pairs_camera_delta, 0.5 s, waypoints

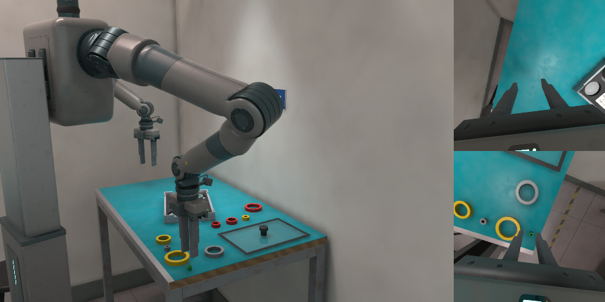R -111 296 1194, 1 97 23, 65 17 -74, 34. L -382 55 1949, 1 97 22, 84 11 -53, 64. Camera 612, -1 -98 -22

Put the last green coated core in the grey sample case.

R: position x=+3 y=+11 z=-10 rotation rx=-0.4 ry=+0.4 rz=-0.2 grip=-1 | L: position x=+0 y=+1 z=+1 rotation rx=+0.1 ry=+0.0 rz=+0.0
